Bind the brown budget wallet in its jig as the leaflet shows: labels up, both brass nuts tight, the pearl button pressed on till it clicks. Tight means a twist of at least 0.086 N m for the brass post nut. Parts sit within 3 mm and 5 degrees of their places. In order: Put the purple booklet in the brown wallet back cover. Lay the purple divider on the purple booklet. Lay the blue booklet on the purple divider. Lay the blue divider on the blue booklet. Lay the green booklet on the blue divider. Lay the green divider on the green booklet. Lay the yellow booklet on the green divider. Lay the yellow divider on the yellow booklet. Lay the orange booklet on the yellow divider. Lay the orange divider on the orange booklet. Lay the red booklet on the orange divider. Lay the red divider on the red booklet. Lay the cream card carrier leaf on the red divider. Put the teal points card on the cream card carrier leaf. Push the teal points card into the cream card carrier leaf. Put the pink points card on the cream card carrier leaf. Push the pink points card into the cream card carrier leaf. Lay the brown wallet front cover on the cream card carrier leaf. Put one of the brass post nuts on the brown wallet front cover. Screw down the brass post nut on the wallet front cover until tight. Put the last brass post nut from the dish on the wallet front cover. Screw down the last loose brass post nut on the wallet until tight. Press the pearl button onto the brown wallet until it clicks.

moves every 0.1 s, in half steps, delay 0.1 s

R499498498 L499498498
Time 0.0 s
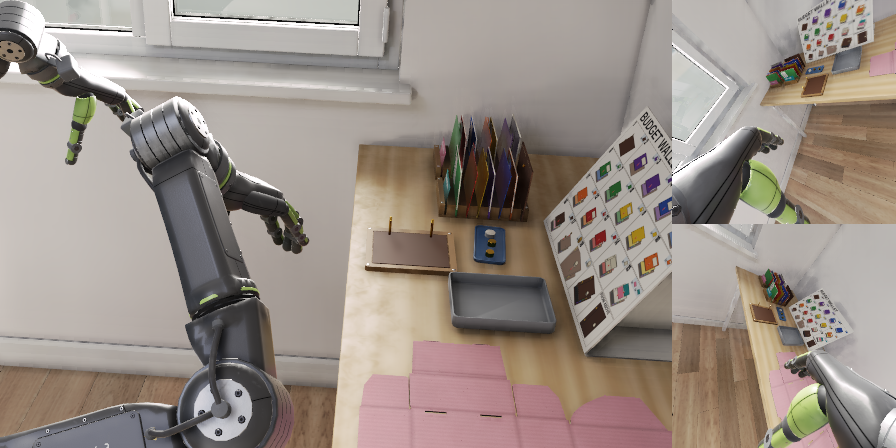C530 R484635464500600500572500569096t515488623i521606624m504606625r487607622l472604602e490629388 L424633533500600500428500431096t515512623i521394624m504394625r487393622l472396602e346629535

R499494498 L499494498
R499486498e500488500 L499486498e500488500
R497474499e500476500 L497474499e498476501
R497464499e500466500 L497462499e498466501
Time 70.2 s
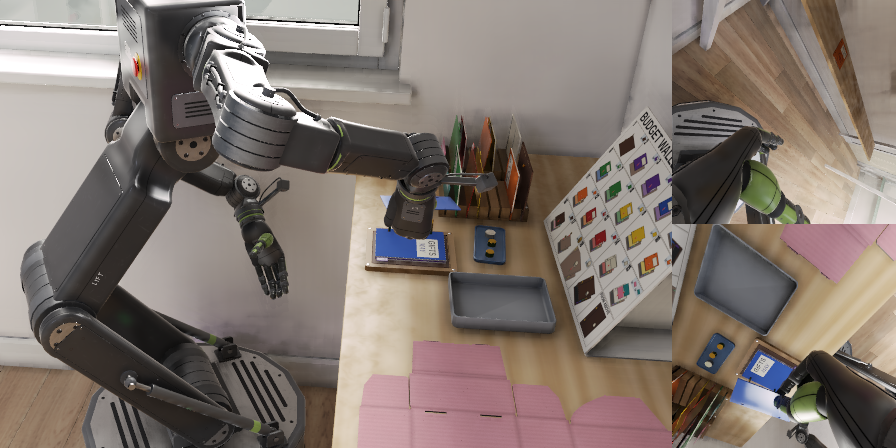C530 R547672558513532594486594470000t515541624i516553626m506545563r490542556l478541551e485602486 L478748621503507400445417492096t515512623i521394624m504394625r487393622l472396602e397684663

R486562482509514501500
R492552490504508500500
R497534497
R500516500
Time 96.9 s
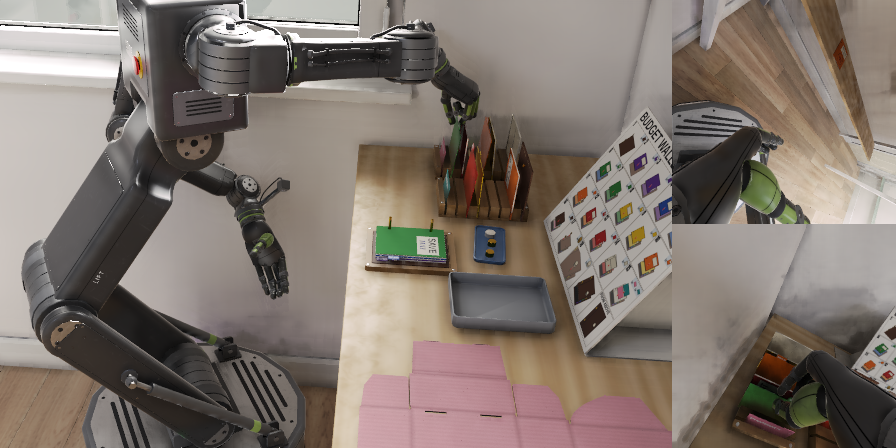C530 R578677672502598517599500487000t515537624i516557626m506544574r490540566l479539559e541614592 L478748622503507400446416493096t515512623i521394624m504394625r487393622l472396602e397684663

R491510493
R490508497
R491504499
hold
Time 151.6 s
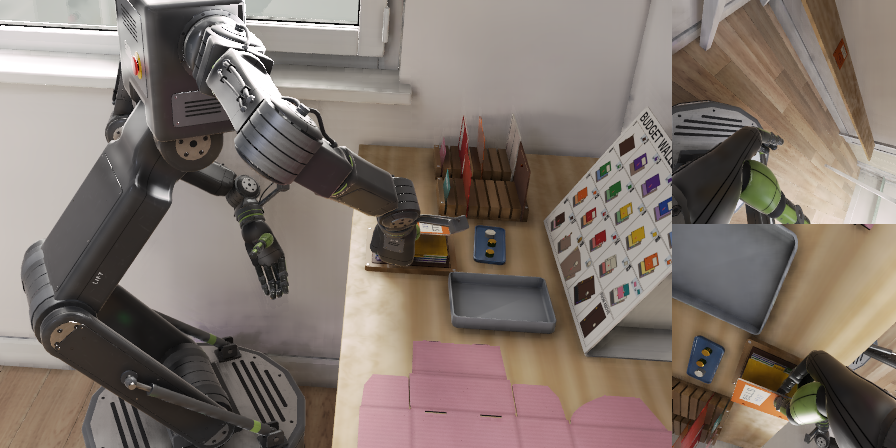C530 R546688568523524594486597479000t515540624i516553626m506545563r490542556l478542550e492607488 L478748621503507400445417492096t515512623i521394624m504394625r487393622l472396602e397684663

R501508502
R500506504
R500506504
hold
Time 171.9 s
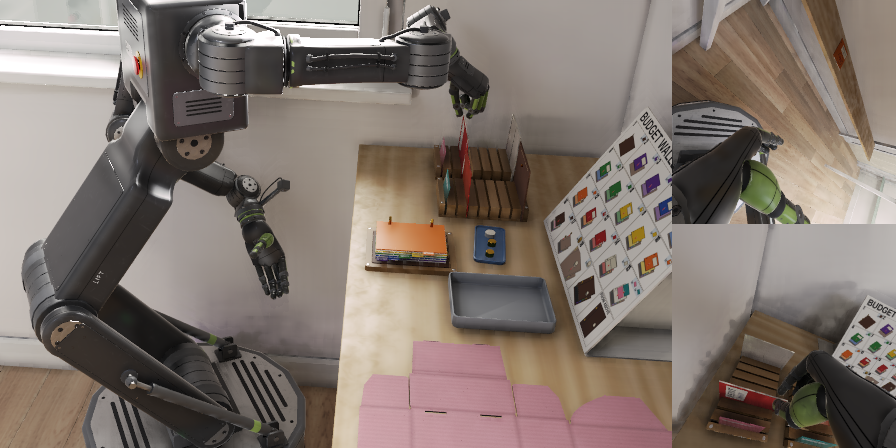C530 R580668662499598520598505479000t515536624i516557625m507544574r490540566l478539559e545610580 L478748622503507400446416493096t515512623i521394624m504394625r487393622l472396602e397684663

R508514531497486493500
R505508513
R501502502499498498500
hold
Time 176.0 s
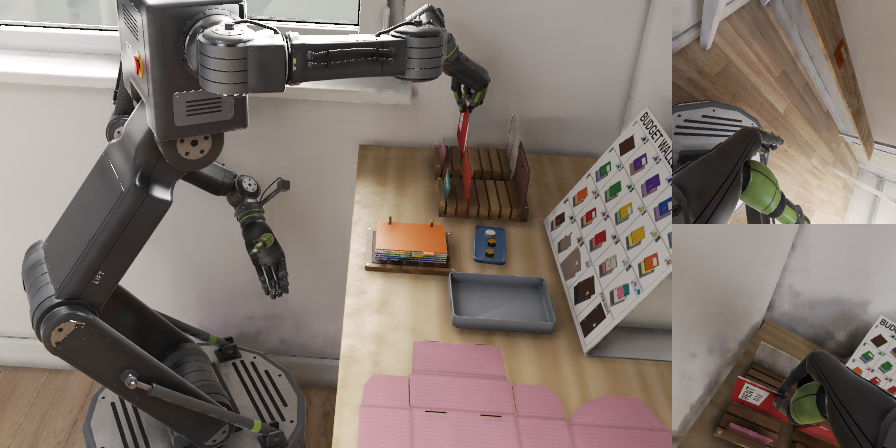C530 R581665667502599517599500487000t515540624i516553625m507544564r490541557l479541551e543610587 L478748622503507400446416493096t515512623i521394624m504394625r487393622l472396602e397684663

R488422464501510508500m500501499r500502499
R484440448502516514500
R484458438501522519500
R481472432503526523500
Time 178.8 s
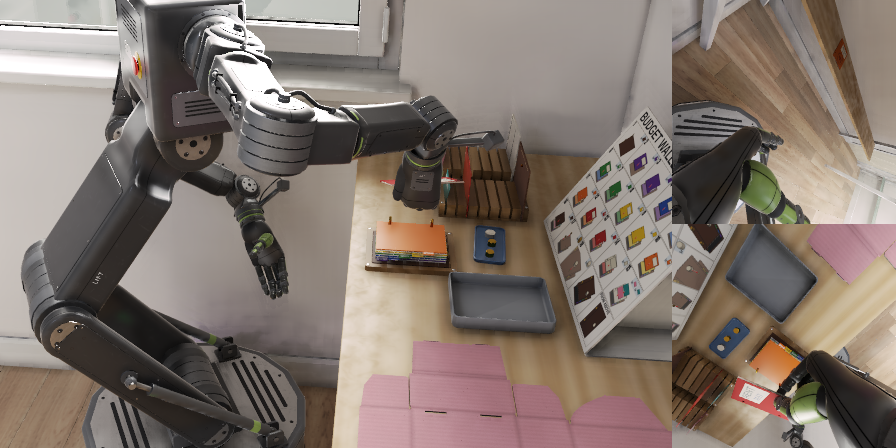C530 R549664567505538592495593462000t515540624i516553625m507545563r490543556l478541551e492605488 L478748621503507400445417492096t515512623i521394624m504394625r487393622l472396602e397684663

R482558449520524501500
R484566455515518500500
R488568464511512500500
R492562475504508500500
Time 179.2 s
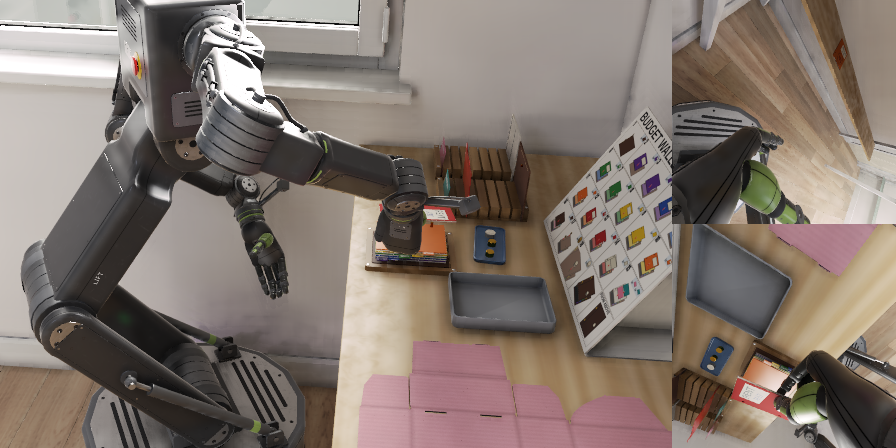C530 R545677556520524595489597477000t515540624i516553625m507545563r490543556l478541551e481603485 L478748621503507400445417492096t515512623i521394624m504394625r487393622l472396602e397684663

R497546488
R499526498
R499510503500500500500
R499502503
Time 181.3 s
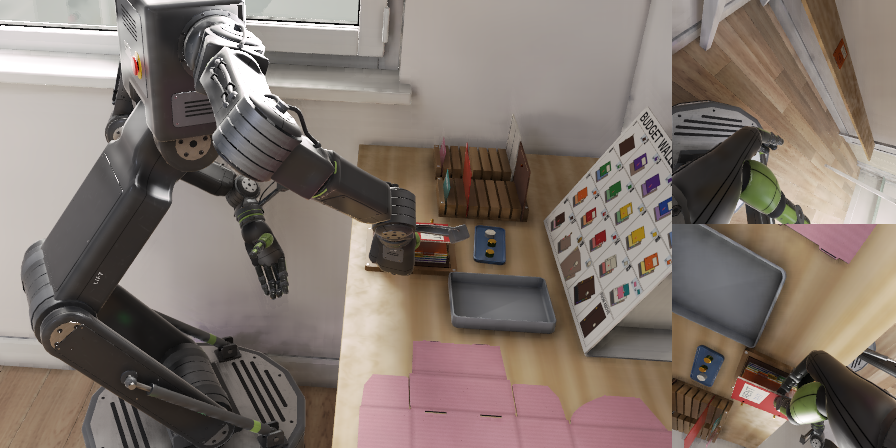C530 R545686560523522595488597481000t515540624i516553625m507545563r490543556l478541551e486605486 L478748621503507400445417492096t515512623i521394624m504394625r487393622l472396602e397684663

R501498534
R500498526
R500500515500502500500
R500504506
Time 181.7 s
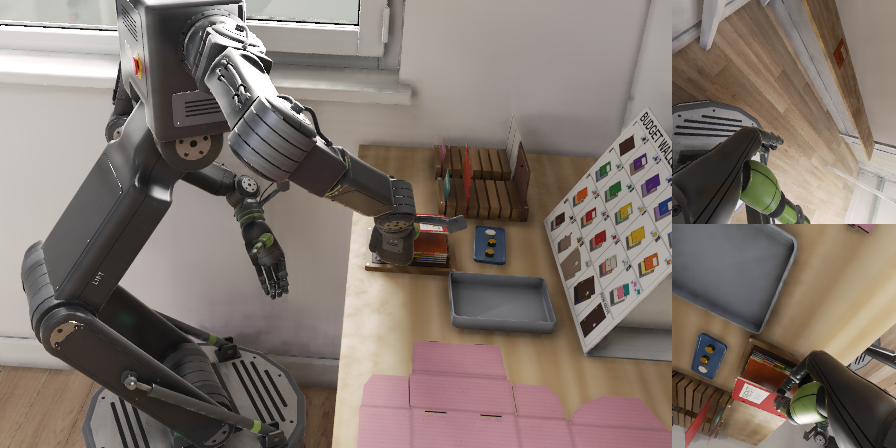C530 R545686568523521595489598482000t515540624i516553625m507545563r490543556l478541551e491606488 L478748621503507400445417492096t515512623i521394624m504394625r487393622l472396602e397684663

R501506502
R501506502
R499506503
R499508503
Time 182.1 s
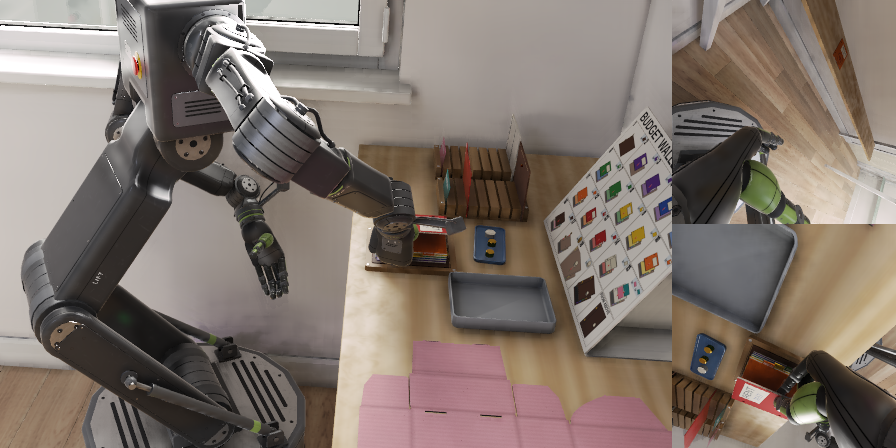C530 R545688568524521595489598482000t515540624i516553625m507545563r490543556l478541551e492606488 L478748621503507400445417492096t515512623i521394624m504394625r487393622l472396602e397684663

R501508502
R501506504
R501506504
R500506504
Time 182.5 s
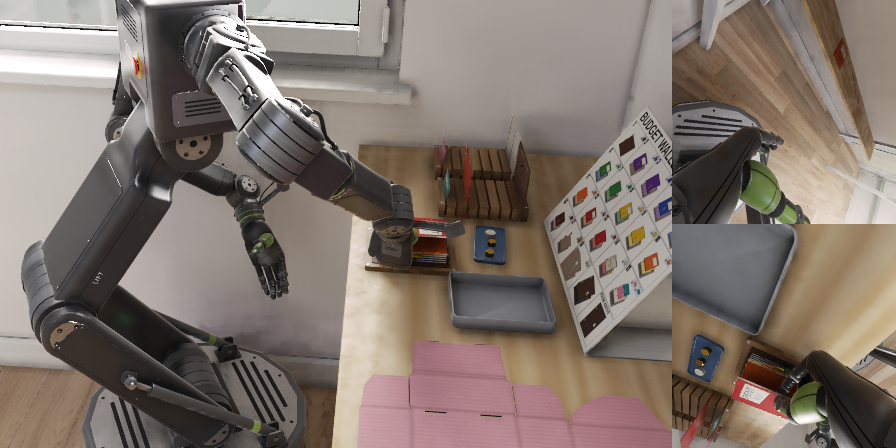C530 R545689568524521595489598482000t515540624i516553625m507545563r490543556l478541551e493607488 L478748621503507400445417492096t515512623i521394624m504394625r487393622l472396602e397684663

hold
R499500503
hold
hold
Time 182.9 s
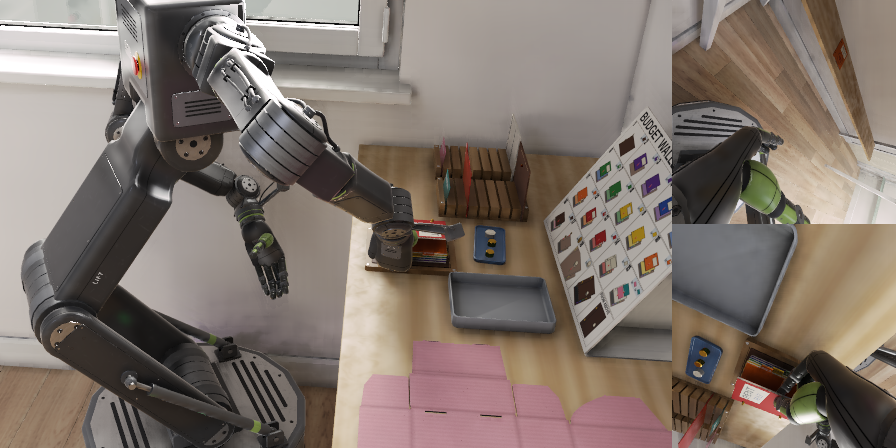C530 R545690568524521595488598482000t515540624i516553625m507545563r490543556l478541551e494607488 L478748621503507400445417492096t515512623i521394624m504394625r487393622l472396602e397684663

R501506502
R501510502498500501500
R501506504
R501502504
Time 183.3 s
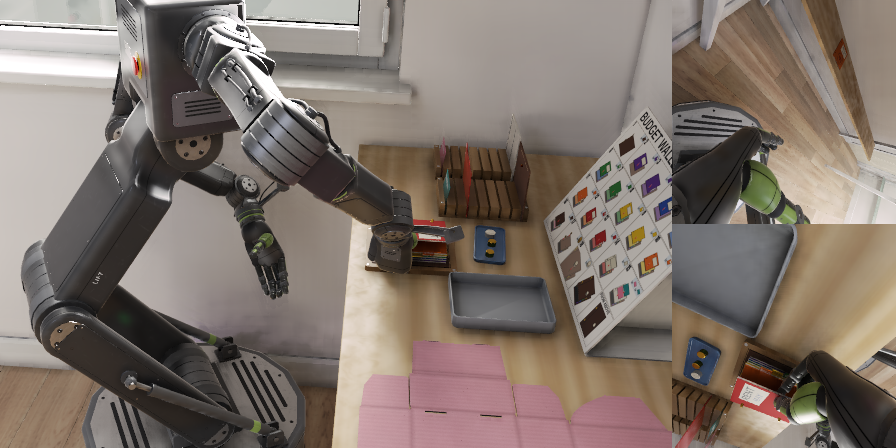C530 R545692568524521595488598481000t515540624i516553625m507545563r490543556l478541551e494607489 L478748621503507400445417492096t515512623i521394624m504394625r487393622l472396602e397684663

hold
hold
R500498504494500500500t502510497i502491497
R499498503487500501500t501503499i501497499
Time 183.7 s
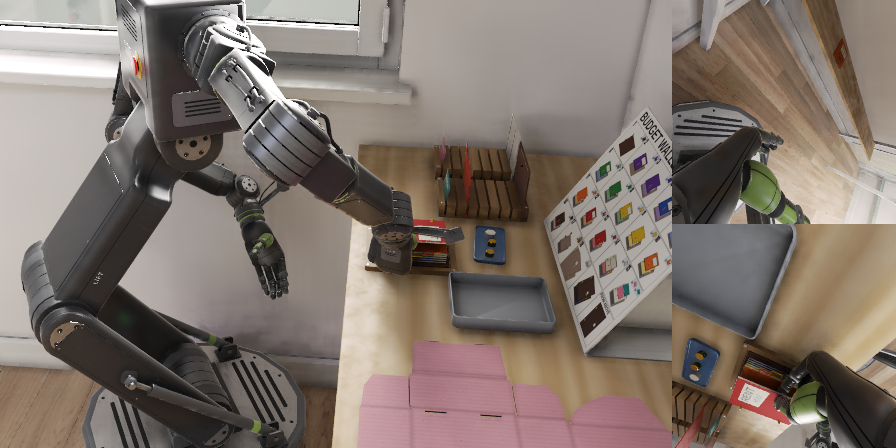C530 R545692568524521595488597481000t515540624i516553625m507545563r490543556l478541551e495607489 L478748621503507400445417492096t515512623i521394624m504394625r487393622l472396602e397684663

R499496503479500502500t500499500i500501500
R500496500471500503500t499497500i499502500
R500496496466500501500t500498500
R501494491464500502500
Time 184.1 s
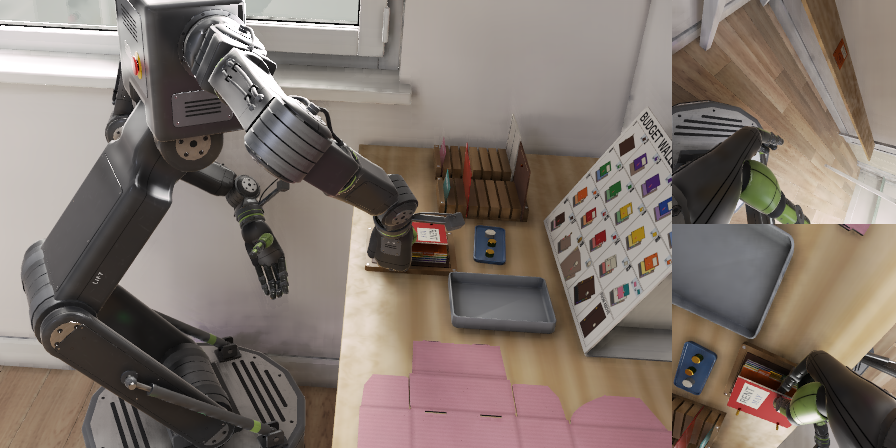C530 R545692568523535591487594467000t515539624i516555626m507545563r490543556l478541551e495606489 L478748621503507400445417492096t515512623i521394624m504394625r487393622l472396602e397684663

R503490486461500500500
R502484484463500500500
R502470488467494498500m500500501
R502458495472488494500t500499500i500501500m500500502r500497503l501498503
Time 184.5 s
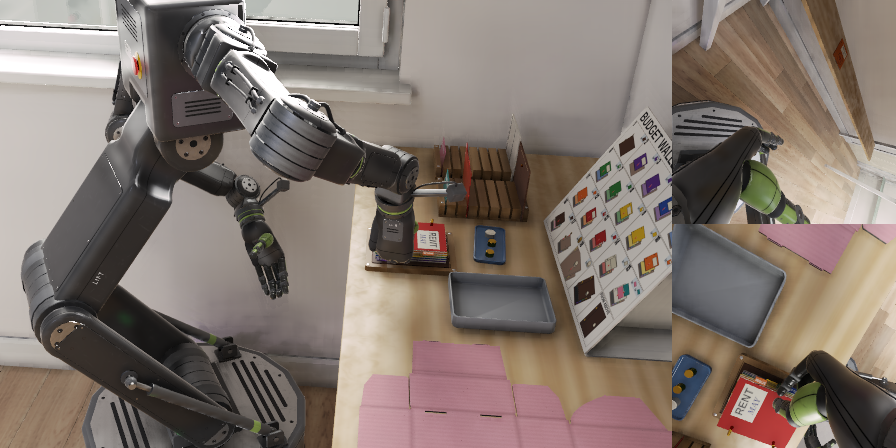C530 R545691564523558578487581443000t515538624i516556626m507545563r490543556l478541551e497607490 L478748621503507400445417492096t515512623i521394624m504394625r487393622l472396602e397684663

R506446504479480491500m500499507r500498506l500498505
R509440511483474490500m500499504r500499505l500499504
R513440521484470487500t500499500m500499507r500500503l500500502
R514442529484468487500m499500505r500500502l500500502
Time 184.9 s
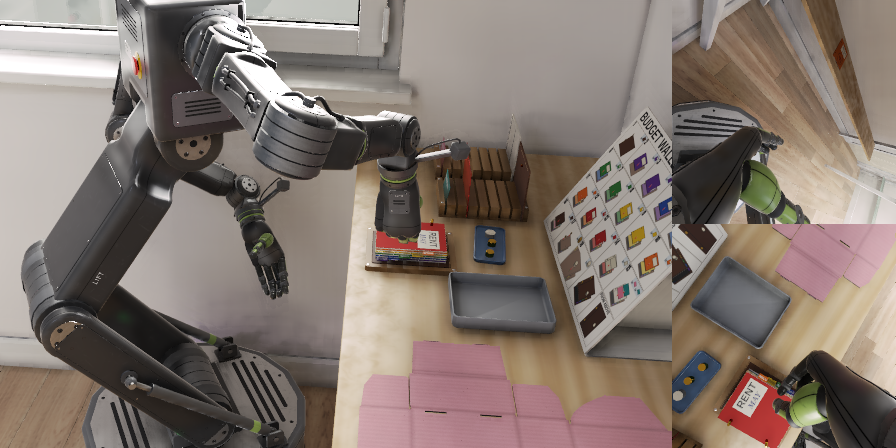C530 R546681564517570569501570429000t515537624i516557626m507544568r490541561l478539555e497606490 L478748621503507400445417492096t515512623i521394624m504394625r487393622l472396602e397684663

R519446537484468487500m499500505r500500502
R522452545487468488500r500500502
R526458550487468488500r500500502l501500502
R527462552486470486500m500500501r500500502
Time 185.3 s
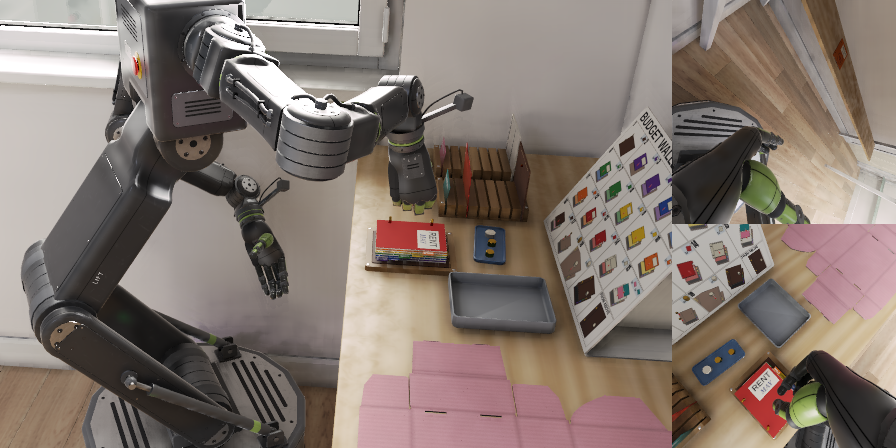C530 R549670570507577564525561424000t515536624i516557626m506544573r490541563l478539557e505609493 L478748621503507400445417492096t515512623i521394624m504394625r487393622l472396602e397684663

R529470555486470486500r500500502e562510542
R530476559486470486500r500500502l500500501e562504546
R531480561486468486500l500500501
R531486561486468486500
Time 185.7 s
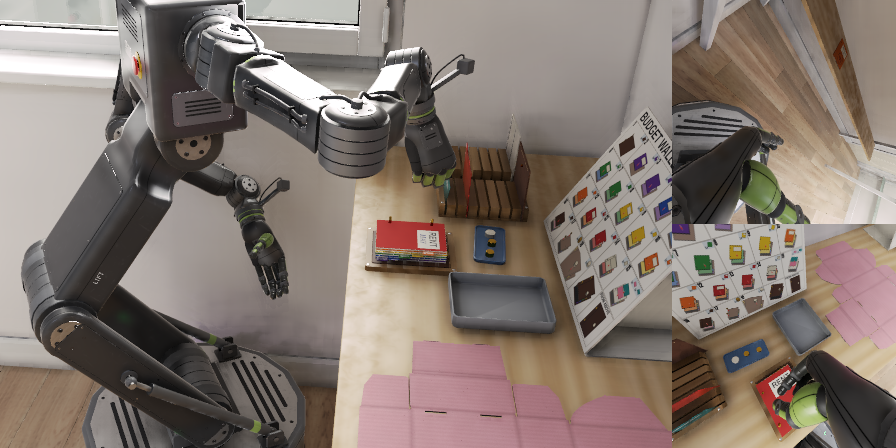C530 R556663582501583556548549427000t515536624i516557626m506544574r490540565l479539559e518611502 L478748621503507400446417492096t515512623i521394624m504394625r487393622l472396602e397684663

R531490561486470486500
R529494562486470486500
R529496562486468486500
R531500561486468486500
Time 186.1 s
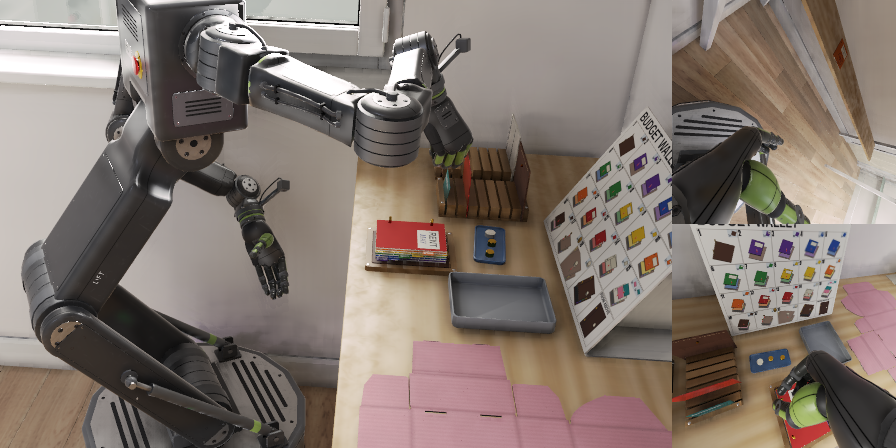C530 R563662596497589545571534438000t515536624i516557626m506544574r490541566l479539559e532613517 L478748621503507400446416492096t515512623i521394624m504394625r487393622l472396602e397684663

R531502561486470486500
R528506560486470486500
R528508560486470486500
R528512560486470486500
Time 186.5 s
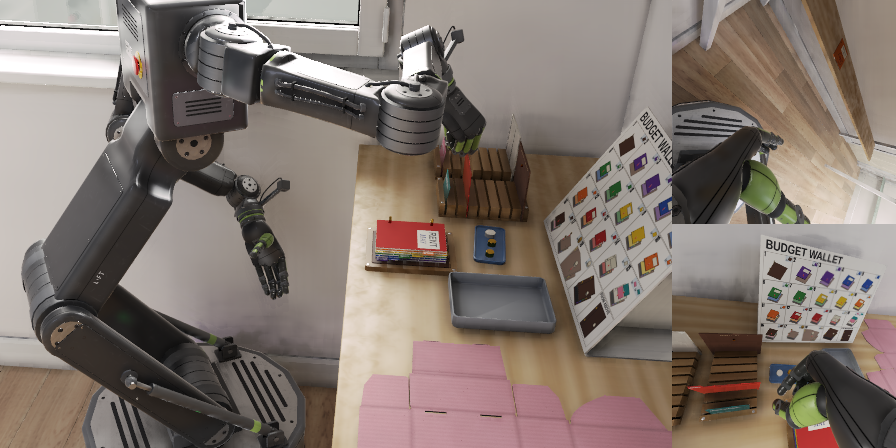C530 R569663607496593536585522451000t515536624i516557626m506544574r490541566l479539559e537614527 L478748622503507400446416492096t515512623i521394624m504394625r487393622l472396602e397684663

R526516559485468484500
R526518559487468484500
R524520553488472486500
R521520546489474489500
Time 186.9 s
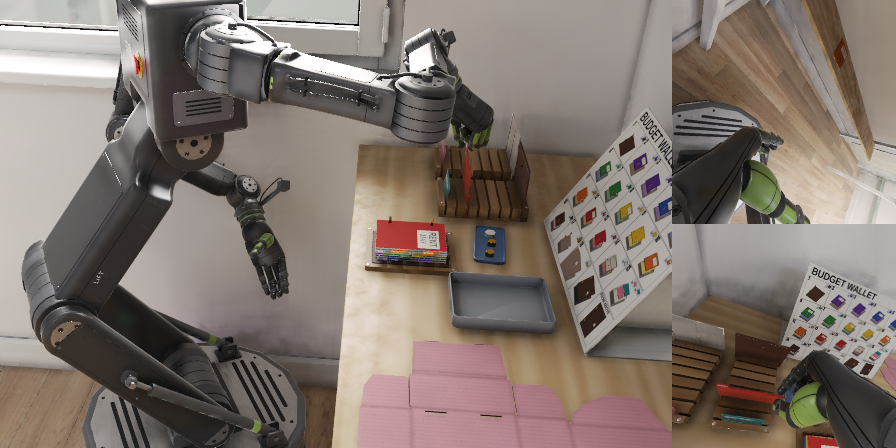C530 R577667620499597523596507474000t515536624i516557626m506544574r490541566l479539559e543615541 L478748622503507400446416492096t515512623i521394624m504394625r487393622l472396602e397684663

R514516535490480491500
R509510522493488494500
R503504512499494496500
hold
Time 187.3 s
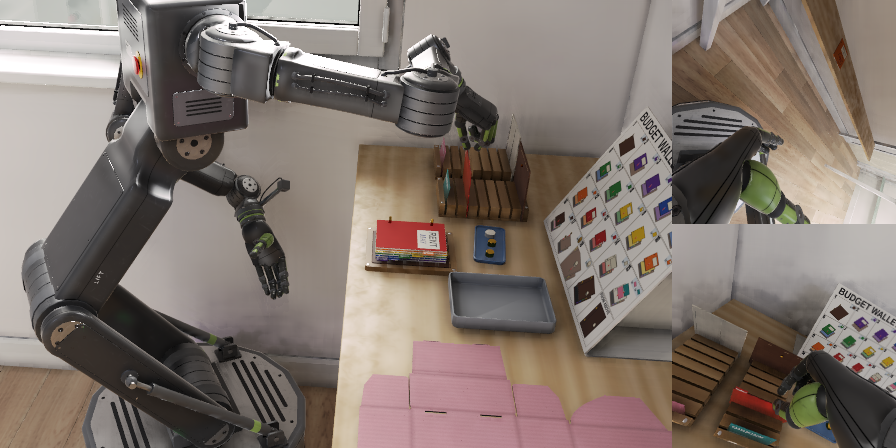C530 R580671626502599517599501486000t515536624i516557626m506544574r490541566l479539559e544616546 L478748622503507400446416492096t515512623i521394624m504394625r487393622l472396602e397684663

hold
hold
hold
hold
hold
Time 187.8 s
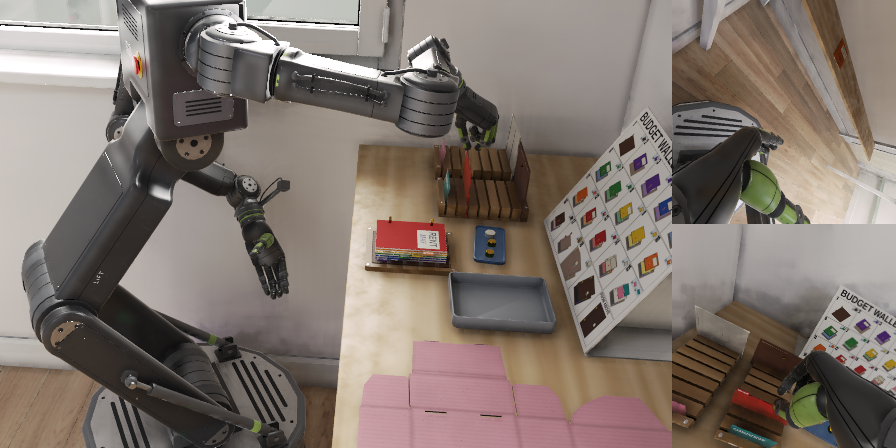C530 R580671627502598517599500487000t515536624i516557626m506544574r490541566l479539559e544616546 L478748622503507400446416492096t515512623i521394624m504394625r487393622l472396602e397684663

R497498499
R497498497
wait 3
R496506500
R493516499
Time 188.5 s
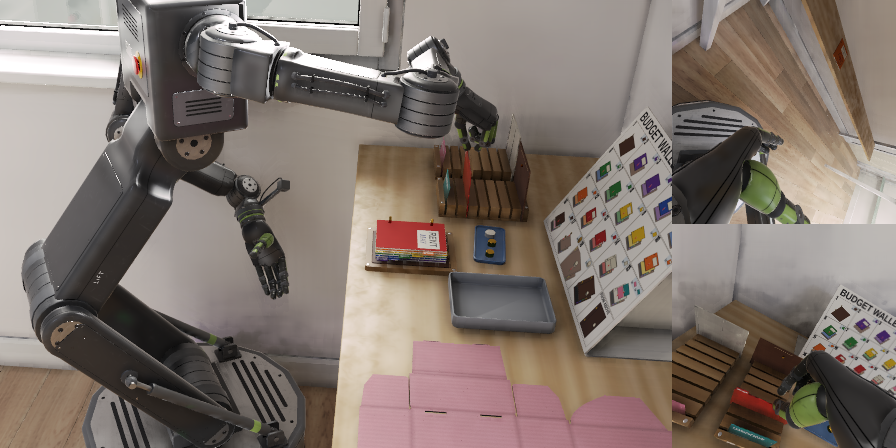C530 R580671626502598517599500487000t515536624i516557626m506544574r490541566l479539559e544617546 L478748622503507400446416492096t515512623i521394624m504394625r487393622l472396602e397684663

R493524499
R494526500
R496524500
R500520500e500502500
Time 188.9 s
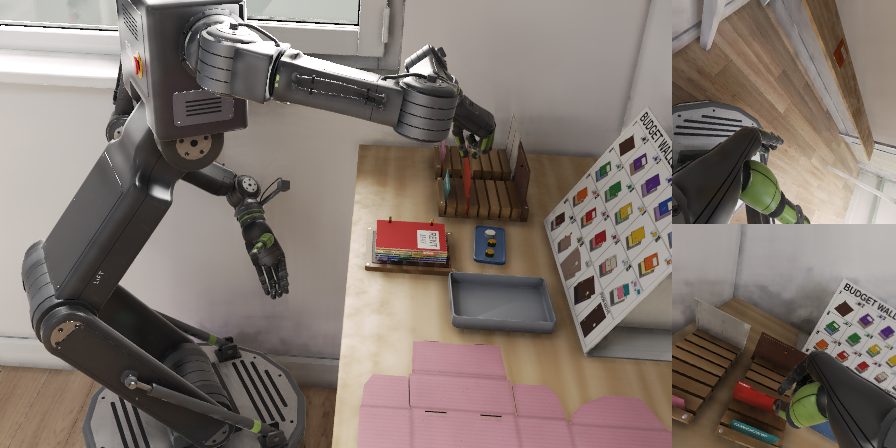C530 R579677626502598517599500487000t515536624i516557626m506544574r490541566l479539559e544619546 L478748622503507400446416492096t515512623i521394624m504394625r487393622l472396602e397684663

R502514499
R500508500
R498504501
hold
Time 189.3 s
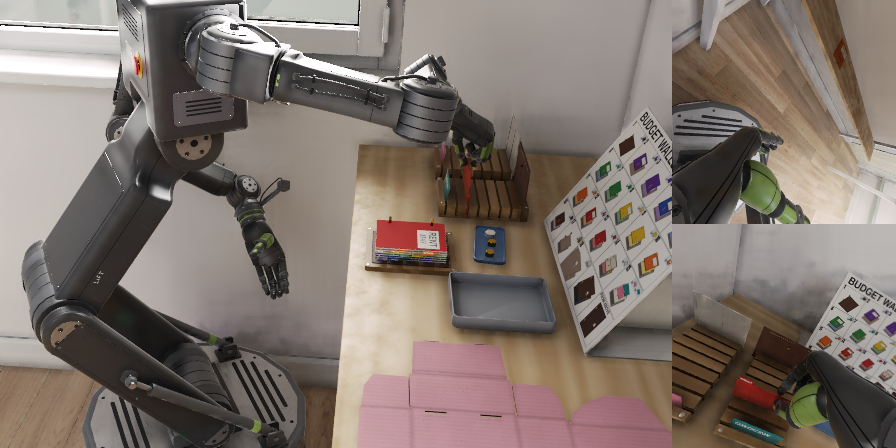C530 R579680626502598517599500487000t515536624i516557626m506544574r490541566l479539559e544619546 L478748622503507400446416492096t515512623i521394624m504394625r487393622l472396602e397684663

hold
hold
Rt500505500i500495500
hold
Ri501494500
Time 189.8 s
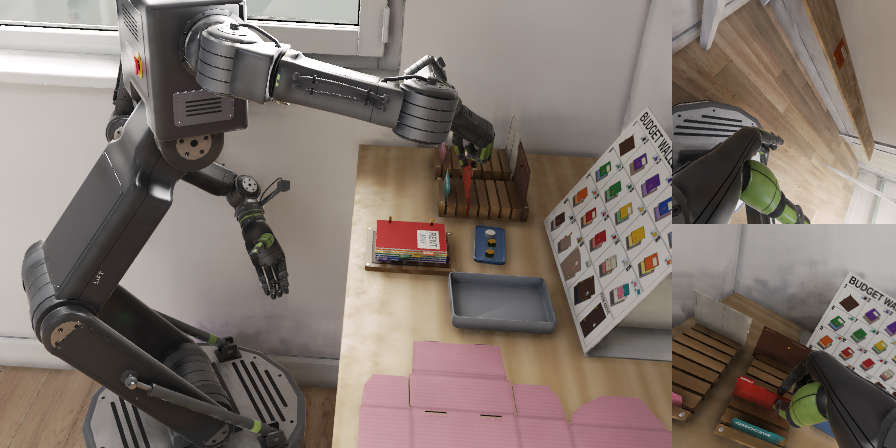C530 R579680626502598517599500487000t515539624i516554626m506544574r490541566l479539559e544619546 L478748622503507400446416492096t515512623i521394624m504394625r487393622l472396602e397684663

Rt500501499i500497499
Rt501505498i501493497m500500499r500500499l500500499
Rt501510496i501491496m500500497r500500497l500500497
Rt502514495i502492496l501500497
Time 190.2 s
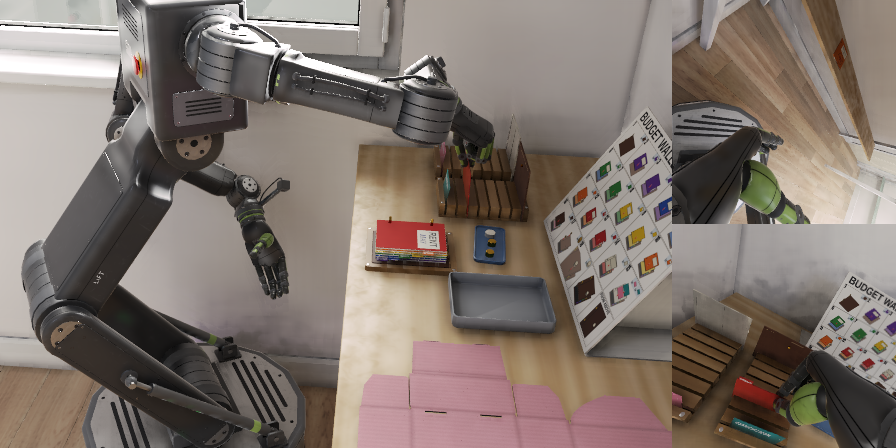C530 R579680626502598517599500487000t515538625i517549625m506544573r490541565l478539558e544619546 L478748622503507400446416492096t515512623i521394624m504394625r487393622l472396602e397684663

Ri501494497m500500497r500500497
Rt501513496i501494497m500500497r500500497l501501498
Ri501494497m500500497l500500498
R498494501i501494497m500500497r500500497l500500498
R498488501m501500497r500500497l500500498
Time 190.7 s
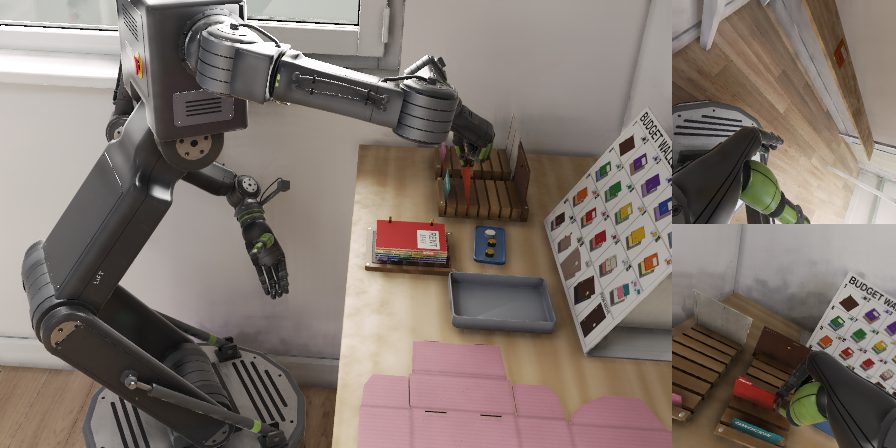C530 R579680626502598517599500487000t515538625i517549625m506544569r490540561l479540555e544619546 L478748622503507400446416492096t515512623i521394624m504394625r487393622l472396602e397684663

R498476501
R498460501m500500497r500501497l500501498
R498442501
R497428499t502513495m500500497l500501498
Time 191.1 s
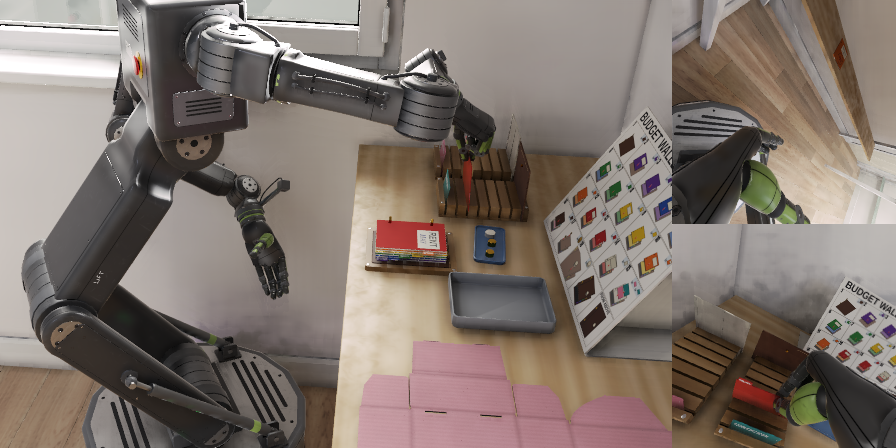C530 R579675626502598517599500487000t515538625i517549625m507544566r490541558l479540553e544617546 L478748622503507400446416492096t515512623i521394624m504394625r487393622l472396602e397684663

R496418495499502503500m500501498r499501499l500501499
R494414490500506504500
R490420480499510509500
R486436471500518515500t502513496r500501499
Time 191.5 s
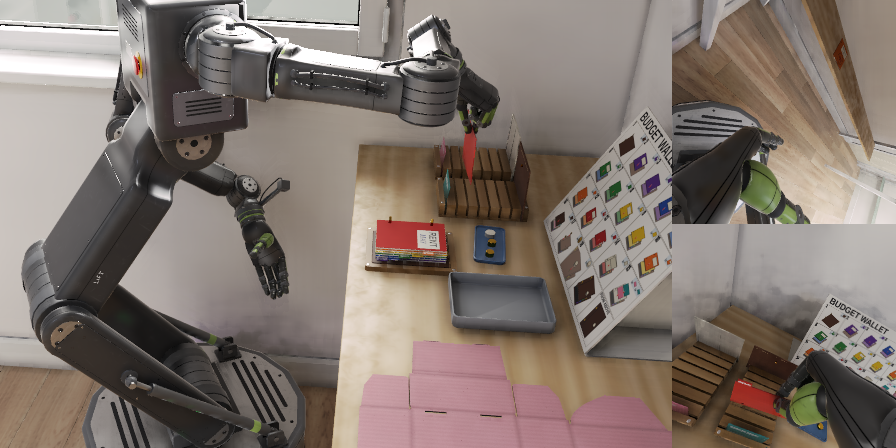C530 R579659625501598517599502485000t515538624i517549625m506545563r490542557l478541551e544610544 L478748622503507400446416492096t515512623i521394624m504394625r487393622l472396602e397684663

R483454464502524521500
R481472458503526523500
R479482454503528523500
R479488453504528522500
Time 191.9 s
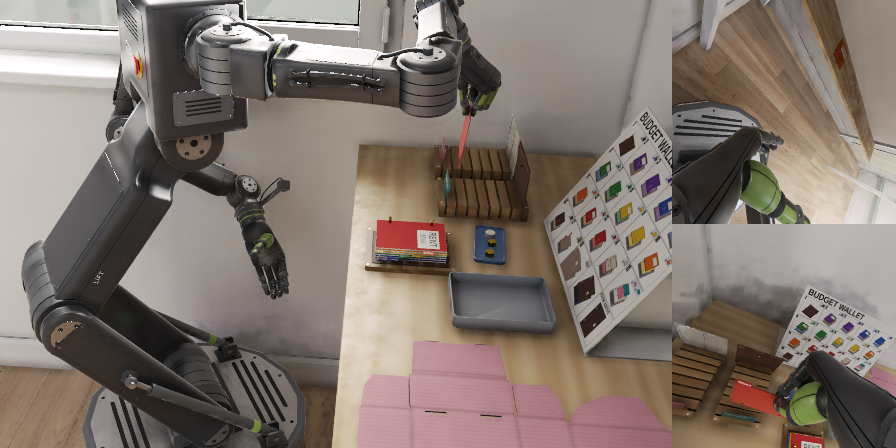C530 R575649617491598519594515469000t515538624i517549625m506545563r490543556l478541551e543605541 L478748622503507400446416492096t515512623i521394624m504394625r487393622l472396602e397684663

R479492453507528523500
R478496451507528523500
R478498451507528523500
R475500450509528522500
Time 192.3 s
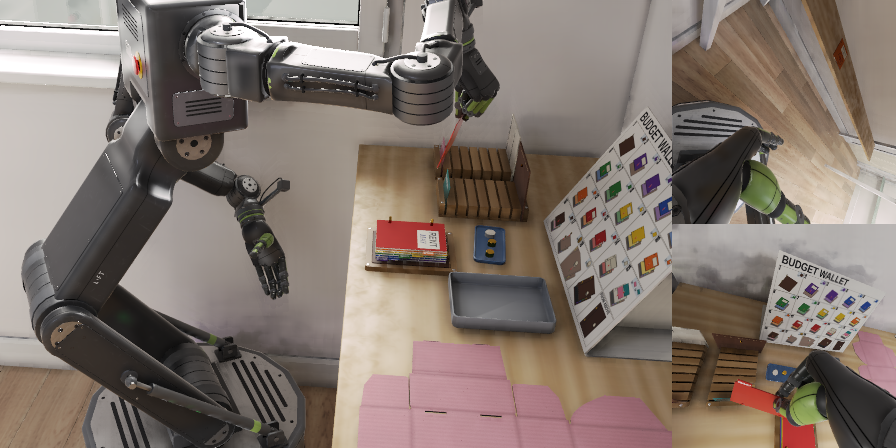C530 R570647607480594528581532451000t515538624i517549625m506545563r490543556l478541551e541605533 L478748622503507400446416492096t515512623i521394624m504394625r487393622l472396602e397684663

R476502451511528522500
R476506451513528521500t503514496i501495498
R476508451512528519500
R476510451512528519500
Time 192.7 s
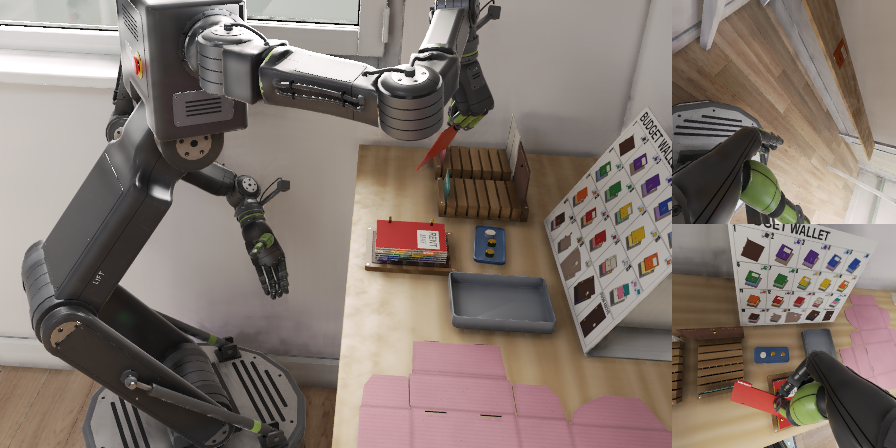C530 R565648597472587541563548439000t515538625i517549625m506545563r490543556l478541551e536607523 L478748622503507400446416492096t515512623i521394624m504394625r487393622l472396602e397684663

R478512451514528518500
R476514451516528517500
R477516453517528517500
R477518453519528514500
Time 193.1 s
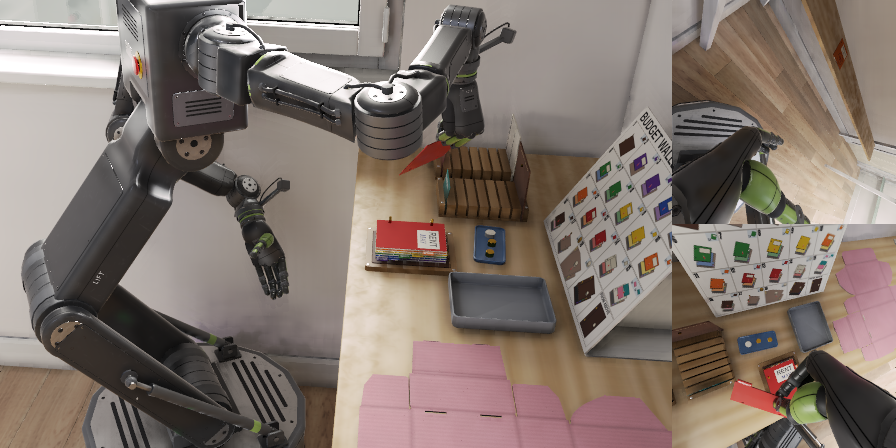C530 R560650586472578556541562434000t515539625i517550625m506545563r490543556l478541551e527609511 L478748621503507400446416492096t515512623i521394624m504394625r487393622l472396602e397684663

R477520453519528514500
R477520453519528514500
R476524456520528511500
R477528458522528511500
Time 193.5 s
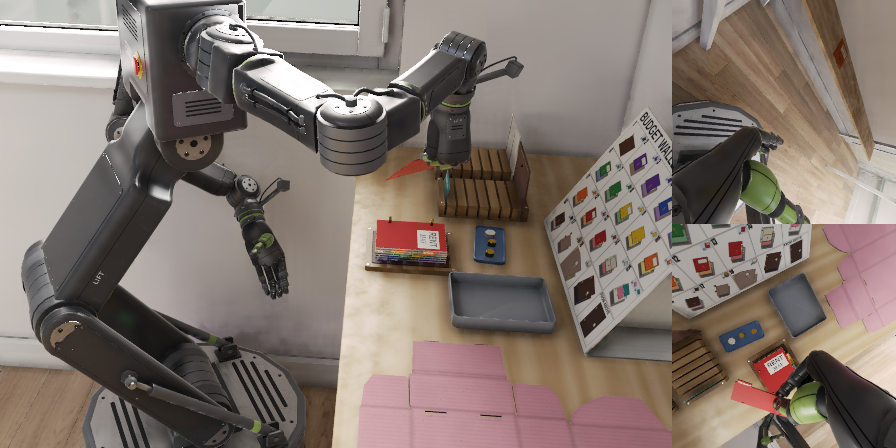C530 R555655576478566572520575437000t515539625i517550625m506545563r490543556l478541551e514609499 L478748621503507400446416492096t515512623i521394624m504394625r487393622l472396602e397684663

R477530458522528511500
R479530459521530509500
R480534461522530506500
R480538465522528506500e436488476
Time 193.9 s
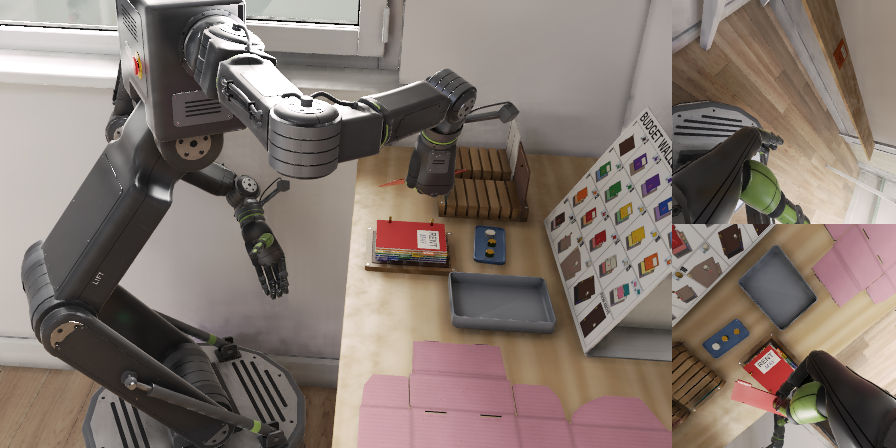C530 R551662566493550586499586450000t515539625i517550625m506545563r490543556l478541551e494605489 L478748621503507400445417492096t515512623i521394624m504394625r487393622l472396602e397684663

R480540467521528504500t504514495i501495498
R483544468523528504500
R482554471520526503500
R485564474518524501500
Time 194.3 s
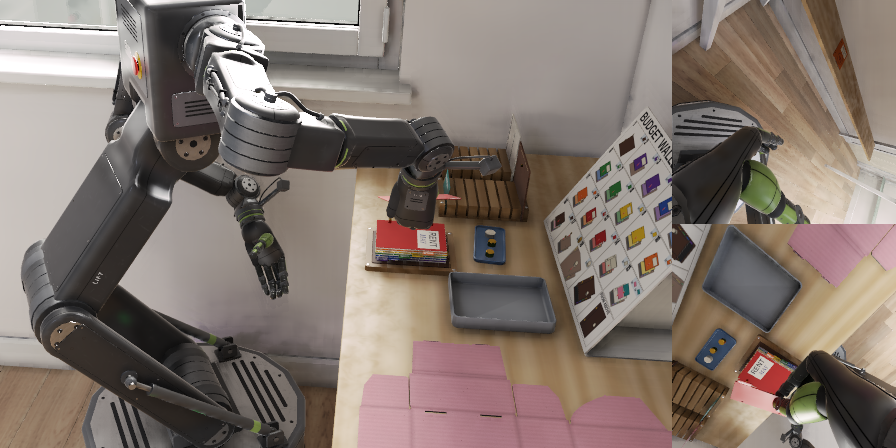C530 R547669560508537593489593464000t516539625i517550625m506545563r490543556l478541551e485603486 L478748621503507400445417492096t515512623i521394624m504394625r487393622l472396602e397684663

R487564479515518500500
R491560484509512501500
R495546493504506500500
R497526499
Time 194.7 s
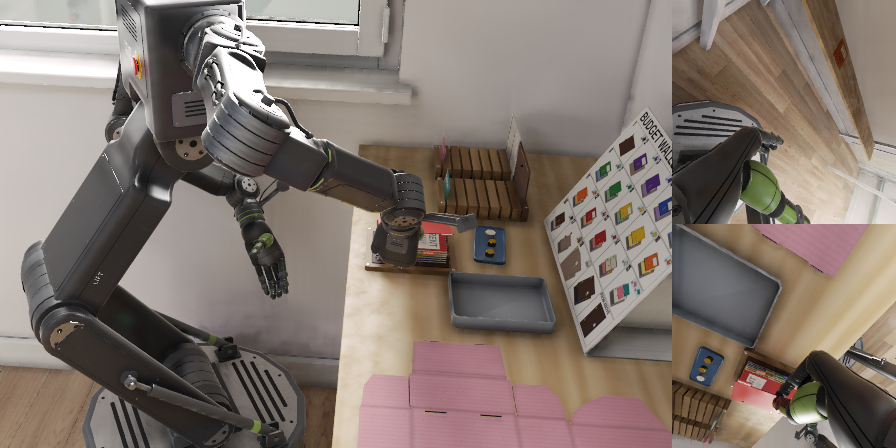C530 R545683555521526594484596477000t516539625i517550625m506545563r490543556l478541551e483603486 L478748621503507400445417492096t515512623i521394624m504394625r487393622l472396602e397684663

R501510502
R501502502498502501500
hold
hold
